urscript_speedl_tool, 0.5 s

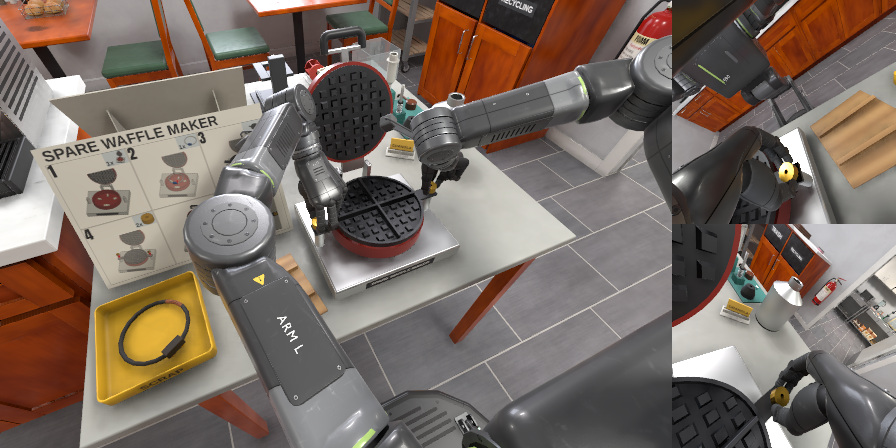R 219 493 526, 0 100 1, 64 -1 76, 20, tips 15 28 124, 24 63 125, 6 63 125, -10 42 56, -22 41 51. L -35 493 418, 0 100 0, -55 0 84, 20, tips 16 -29 124, 24 -64 125, 6 -63 125, -10 -42 56, -22 -42 51. Base. Camera 1394, 0 77 64, 100 0 0

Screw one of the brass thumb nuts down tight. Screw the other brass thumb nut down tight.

speedl(in_tool([0.000, 0.001, -0.001, 0.00, 0.01, -0.63]), a=5) # right
rq_move(188) # right
set_thumb([-0.004, -0.035, 0.009]) # right
set_index([0.003, 0.020, 0.005]) # right
set_middle([0.001, 0.029, 0.009]) # right
set_ring([0.000, 0.000, 0.000]) # right
set_little([0.000, 0.000, 0.000]) # right
speedl(in_tool([0.000, -0.001, 0.001, 0.00, 0.00, -0.62]), a=5) # left
rq_move(188) # left
set_thumb([-0.001, 0.038, 0.009]) # left
set_index([0.005, -0.024, 0.006]) # left
set_middle([0.001, -0.019, 0.007]) # left
set_ring([0.000, 0.000, 0.000]) # left
set_little([0.000, 0.000, 0.000]) # left
set_base([0.000, 0.000, 0.000])
